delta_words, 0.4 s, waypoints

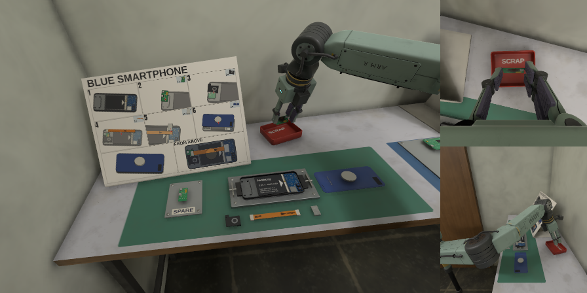R 159 365 615, -11 92 36, 96 0 29, 42. Camera 443, -6 60 80, 99 11 0

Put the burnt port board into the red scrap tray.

R left 2 down 2 near 1 tipaway 0 close 3
